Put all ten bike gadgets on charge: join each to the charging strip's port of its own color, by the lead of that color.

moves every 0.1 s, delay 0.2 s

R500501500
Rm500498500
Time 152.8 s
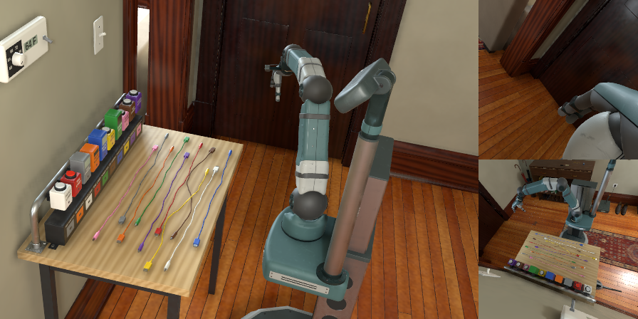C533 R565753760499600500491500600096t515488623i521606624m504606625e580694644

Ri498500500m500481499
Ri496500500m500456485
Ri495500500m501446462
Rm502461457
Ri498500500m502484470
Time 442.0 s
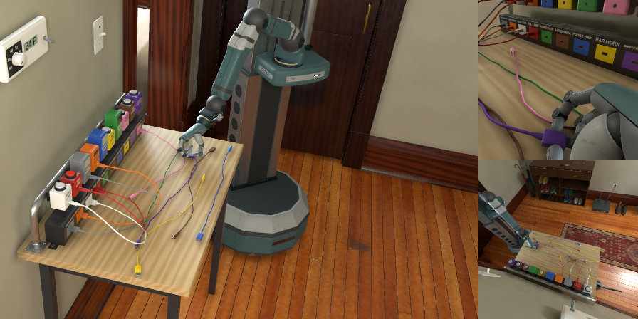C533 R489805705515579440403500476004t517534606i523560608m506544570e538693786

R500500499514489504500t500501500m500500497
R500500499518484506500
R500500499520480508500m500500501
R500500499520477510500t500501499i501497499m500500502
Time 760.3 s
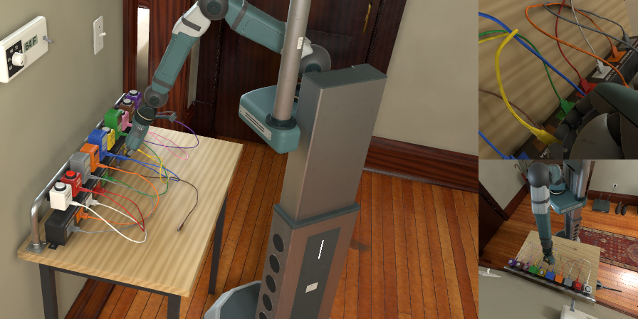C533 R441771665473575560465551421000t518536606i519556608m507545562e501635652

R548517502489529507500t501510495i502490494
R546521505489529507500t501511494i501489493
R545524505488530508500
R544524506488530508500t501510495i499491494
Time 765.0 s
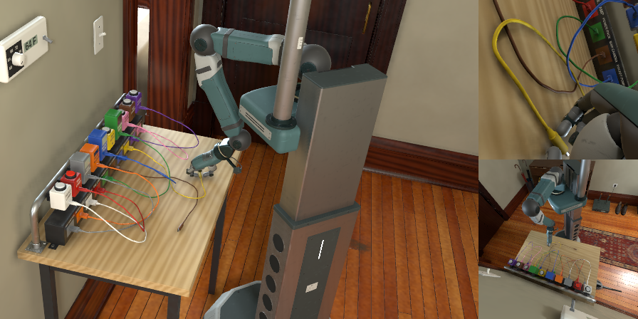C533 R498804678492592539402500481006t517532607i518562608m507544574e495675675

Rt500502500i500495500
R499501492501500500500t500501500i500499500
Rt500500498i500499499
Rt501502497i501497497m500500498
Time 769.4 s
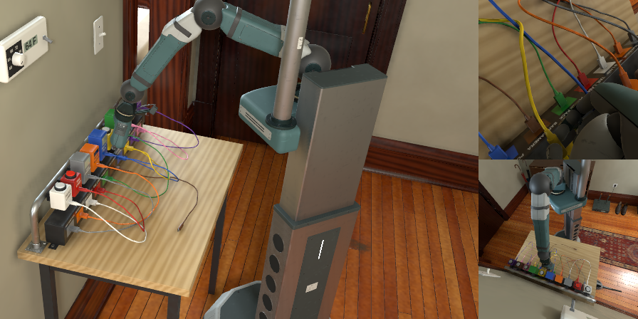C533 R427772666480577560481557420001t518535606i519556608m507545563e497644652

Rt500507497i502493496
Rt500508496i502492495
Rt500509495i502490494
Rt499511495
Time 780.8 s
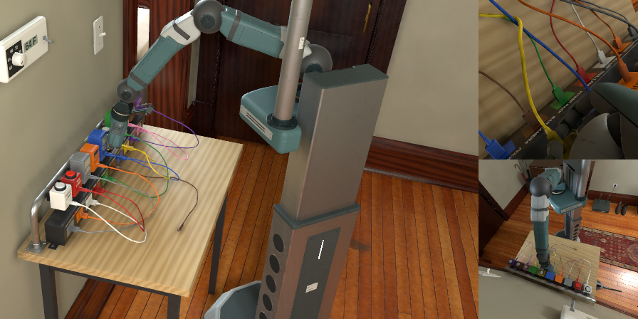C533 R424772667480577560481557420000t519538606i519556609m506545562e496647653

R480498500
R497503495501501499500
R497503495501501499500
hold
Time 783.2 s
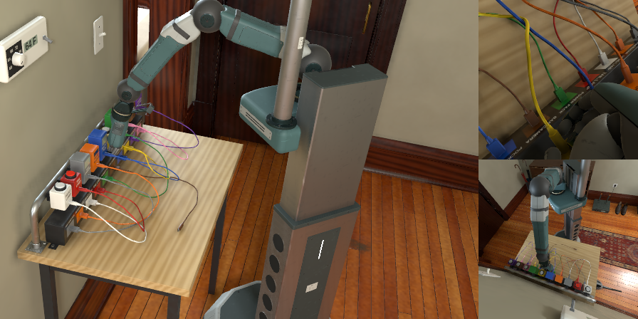C533 R425772667479577560483558420009t518530606i518565608m506543580e496647653

Rm501503501
Rm500503500
Rm500503500
R498500494t500498500i500501500m500503499
Rm500502498
R500499494t500499500m500502498
R505496493
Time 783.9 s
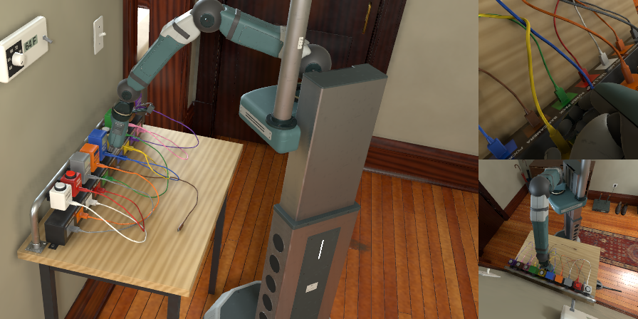C533 R425772667479577560483558420011t518529606i518565608m506546578e496647653

R514491491m501500499
R526485488m500499499
R536481486501500500500m500498500
R544480484501499500500m500498500
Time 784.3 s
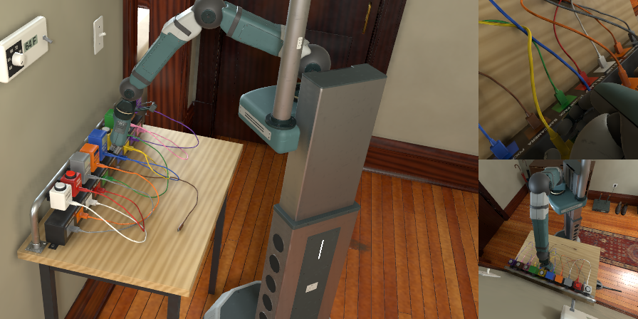C533 R428770667479577560483558420013t518529606i518565608m506547576e497643653

R549482481
R552485478500503500500m500499499
R549491474498509502500m500499499
R540503469494519505500m500499499
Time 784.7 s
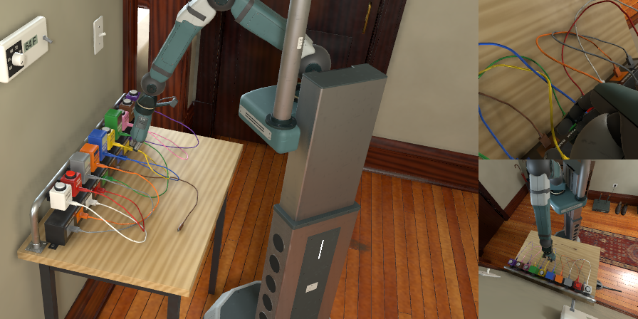C533 R446762663478577560483557420012t518529606i518565608m506545575e505629651

R529513465491527506500
R521519463489530506500
R517520463488530507500
R517520463487529507500
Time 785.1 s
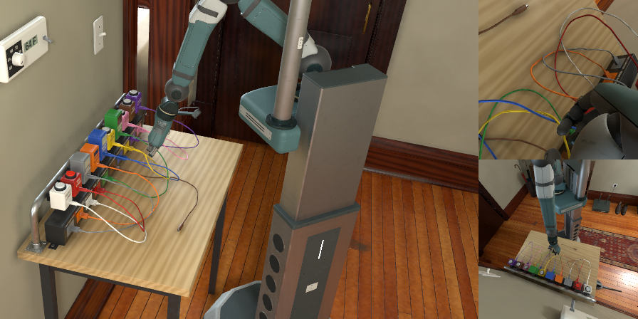C533 R462763654489583555457546422011t518529606i518565608m506544574e509622647

R519520462486528507500
R520521461485528506500
R521521461483528506500
R522520461482528506500
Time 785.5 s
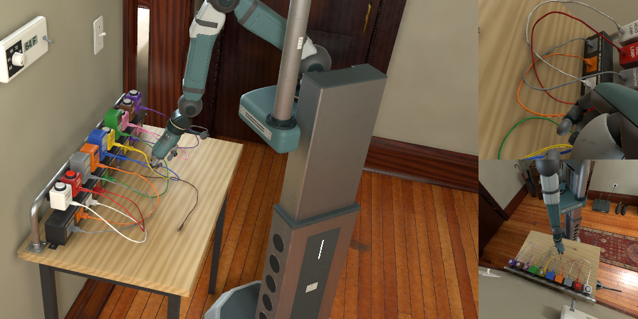C533 R469772643501592539425526439011t518529606i518565608m506544574e506627642

R523520460481527505500
R524521460480526505500
R525522460479525504500
R526522460478524504500
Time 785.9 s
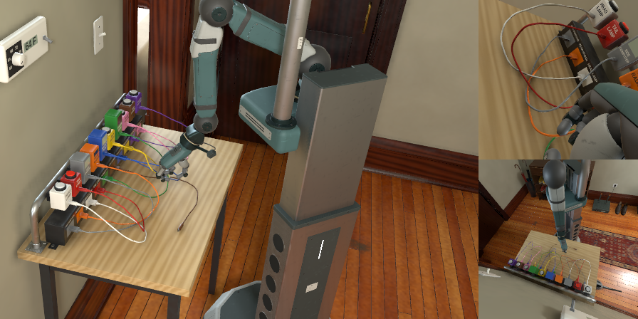C533 R477779633505599515407510464011t518529606i518565608m506544574e502636636

R526520461478522503500
R524518463479519502500
R520515468483515501500
R515511474488510501500
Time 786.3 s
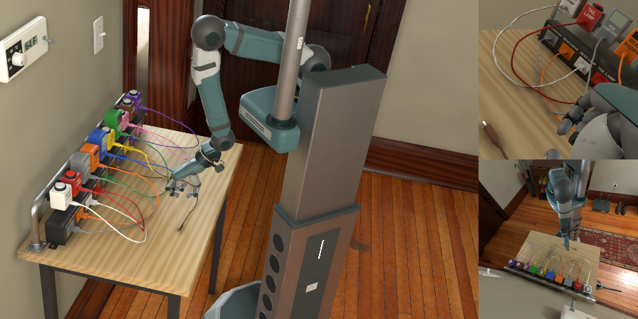C533 R487788619500598478400500498011t518529606i518565608m506544574e498650627

R511507480493506501500
R508504484497503500500
hold
hold
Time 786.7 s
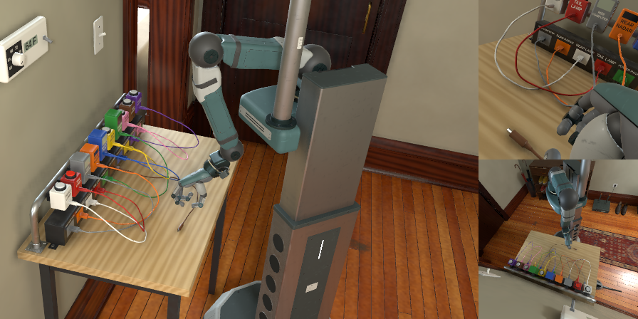C533 R491792614496593463401500511011t518529606i518565608m506544574e497660622

hold
R502503483501499501500t500499500i500501500
R499506477501498501500
R496512469501496500500
R494516464501495500500
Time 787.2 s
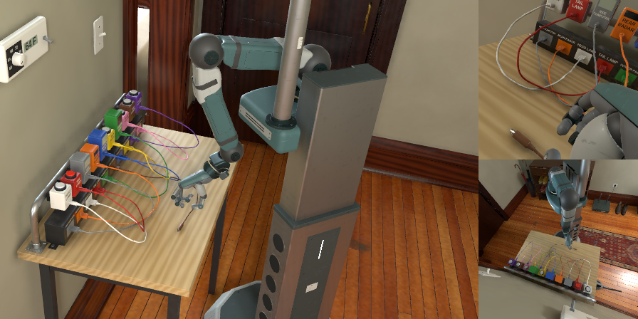C533 R491793613497593463400500510012t518528606i518566608m506544574e497661621

R495520468500496501500
R500522477500498501500
R503519484
R505514488
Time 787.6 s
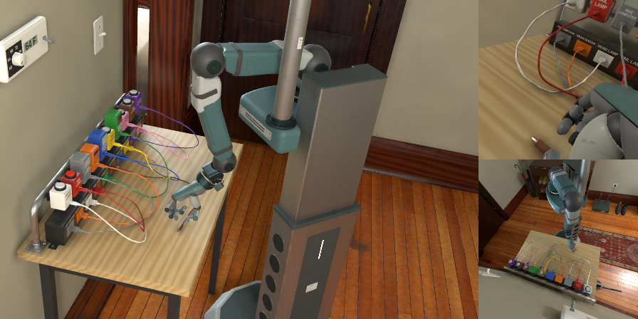C533 R487799604499593462400500503012t518528606i518566608m506544574e499665615

R505510489
R505507489
R505504489
hold
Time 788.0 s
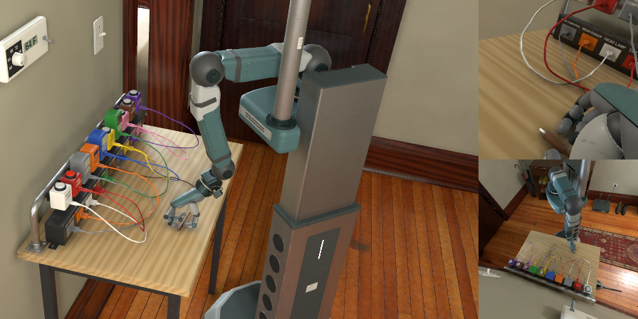C533 R487805603499593462400500503012t518528606i518566608m506544574e499672614

hold
Rt500505500i500495500
hold
Ri500495500
Ri501495500
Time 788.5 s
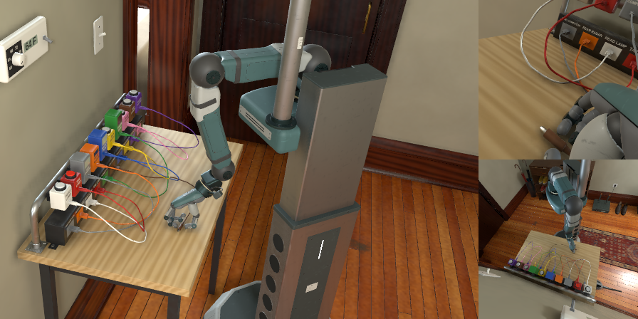C533 R487805603499593462400500503009t518530606i518564608m506544574e499672614

Rt500501500i501495500
Rt500502500i501495500
Rt500503500i500495500
Rt500500499i500499499
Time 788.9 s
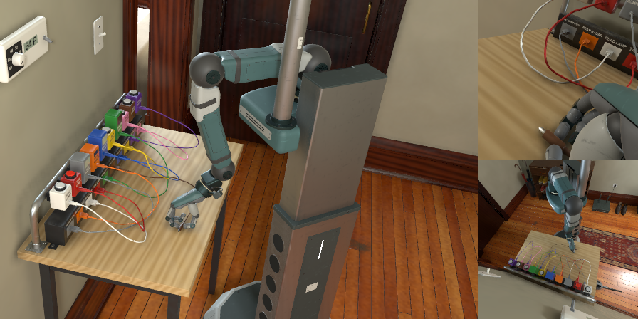C533 R487805603499593462400500503003t518533606i519558608m506544574e499672614

Rt500502498i500498498m500500498
Rt501504498i501496497m500500497
Rm500500497
Rt500503499m500500497
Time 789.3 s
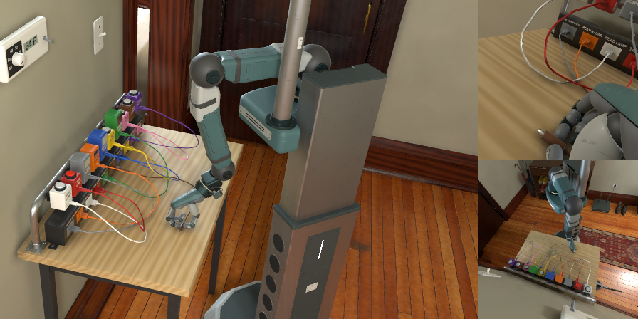C533 R487805603499593462400500503001t518534605i519556607m506544573e499672614

Rt500501500i500498500m500500497
Rm500500497
Rm500500497
hold
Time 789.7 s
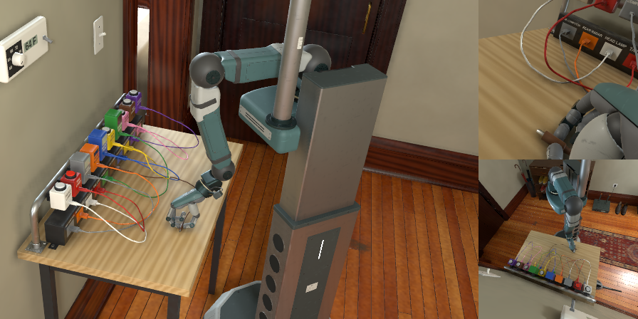C533 R487805603499593462400500503001t518534606i519556608m507544569e499672614

hold
R505495491501501500500t500503499i501496498m500500499
R504487495500503499500t500504498i501495497m500501498
R503478505499508498500t500505498i501494497m500500497
R502471515498513496500t501505498m500500497
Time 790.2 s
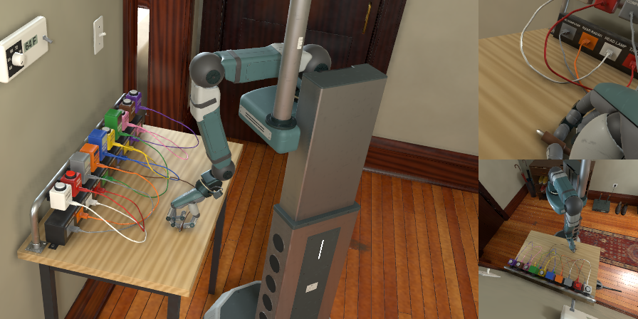C533 R487804604499593462400500503001t518534606i519556608m507544567e499672615

R501466523497516495500i501495498m500500498
R501464526496518495500t501506497i501494497
R501464528496519495500t501507497i501493496
R501473520497516496500t501508497
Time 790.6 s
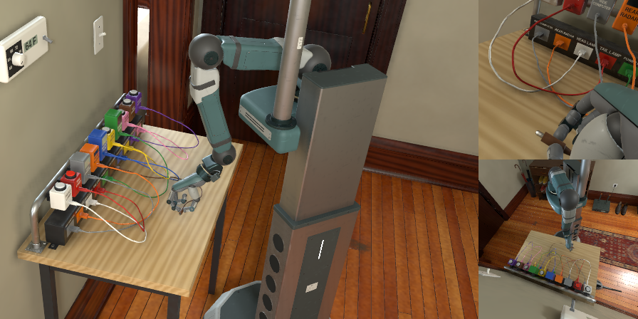C533 R486793613498591459402506518000t517535606i519555608m507544563e497659622

R502487505t502509496i502492495
Rt502510495i502490494
Rt501506497i501493496
Rt501504498i500495497
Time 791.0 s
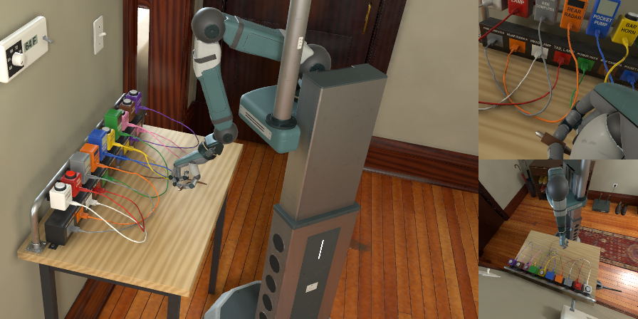C533 R485782625494589456408513537000t517535606i519555608m507545563e498647633

hold
R501499490501502500500
R498496494500504499500
R492490501499507498500
